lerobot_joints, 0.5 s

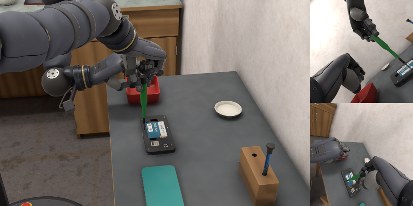R joints 54 50 -89 119 35 -45 33, 426 -95 1022, 3 0 -100, 65 76 2, 1, tips 16 37 124, 16 61 125, 7 45 63, -10 43 56, -22 42 51. L joints 13 10 -85 77 -82 -93 103, 419 21 961, 83 26 -49, -51 2 -86, 0, tips 21 -44 81, 17 -48 124, 6 -44 74, -10 -40 66, -23 -38 60. Torso joints 920. Base. Camera 509 -868 1489, -6 83 -56, 100 7 -1
{"right_j1.pos": 54.0, "right_j2.pos": 49.9, "right_j3.pos": -88.9, "right_j4.pos": 118.8, "right_j5.pos": 35.0, "right_j6.pos": -45.2, "right_j7.pos": 32.9, "right_grip.pos": 1, "right_thumb_x.pos": 15.5, "right_thumb_y.pos": 36.6, "right_thumb_z.pos": 124.3, "right_index_x.pos": 15.8, "right_index_y.pos": 61.0, "right_index_z.pos": 124.7, "right_middle_x.pos": 6.7, "right_middle_y.pos": 44.7, "right_middle_z.pos": 63.1, "right_ring_x.pos": -9.8, "right_ring_y.pos": 43.1, "right_ring_z.pos": 56.1, "right_little_x.pos": -21.8, "right_little_y.pos": 41.5, "right_little_z.pos": 50.9, "left_j1.pos": 12.8, "left_j2.pos": 10.2, "left_j3.pos": -85.1, "left_j4.pos": 77.0, "left_j5.pos": -81.7, "left_j6.pos": -93.4, "left_j7.pos": 102.6, "left_grip.pos": 0, "left_thumb_x.pos": 21.1, "left_thumb_y.pos": -44.0, "left_thumb_z.pos": 80.6, "left_index_x.pos": 17.2, "left_index_y.pos": -47.9, "left_index_z.pos": 124.4, "left_middle_x.pos": 6.1, "left_middle_y.pos": -43.7, "left_middle_z.pos": 74.1, "left_ring_x.pos": -10.2, "left_ring_y.pos": -40.4, "left_ring_z.pos": 66.4, "left_little_x.pos": -22.6, "left_little_y.pos": -38.3, "left_little_z.pos": 60.1, "t1.pos": 920.5, "forward.pos": 0.0, "left.pos": 0.0, "turn_left.pos": 0.0}

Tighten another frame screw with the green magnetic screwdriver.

{"right_j1.pos": 40.5, "right_j2.pos": 40.8, "right_j3.pos": -78.6, "right_j4.pos": 122.6, "right_j5.pos": 11.9, "right_j6.pos": -76.9, "right_j7.pos": 69.3, "right_grip.pos": 0, "right_thumb_x.pos": 18.5, "right_thumb_y.pos": 55.6, "right_thumb_z.pos": 117.2, "right_index_x.pos": 18.5, "right_index_y.pos": 43.9, "right_index_z.pos": 118.6, "right_middle_x.pos": 6.7, "right_middle_y.pos": 44.8, "right_middle_z.pos": 63.1, "right_ring_x.pos": -10.0, "right_ring_y.pos": 42.4, "right_ring_z.pos": 55.7, "right_little_x.pos": -21.2, "right_little_y.pos": 40.8, "right_little_z.pos": 51.5, "left_j1.pos": 12.8, "left_j2.pos": 10.2, "left_j3.pos": -85.1, "left_j4.pos": 77.0, "left_j5.pos": -81.6, "left_j6.pos": -93.3, "left_j7.pos": 102.6, "left_grip.pos": 0, "left_thumb_x.pos": 21.1, "left_thumb_y.pos": -43.9, "left_thumb_z.pos": 80.6, "left_index_x.pos": 16.8, "left_index_y.pos": -47.8, "left_index_z.pos": 125.0, "left_middle_x.pos": 5.9, "left_middle_y.pos": -43.9, "left_middle_z.pos": 74.8, "left_ring_x.pos": -9.9, "left_ring_y.pos": -40.3, "left_ring_z.pos": 66.1, "left_little_x.pos": -22.6, "left_little_y.pos": -38.4, "left_little_z.pos": 60.0, "t1.pos": 920.3, "forward.pos": 0.2, "left.pos": -0.1, "turn_left.pos": 0.0}
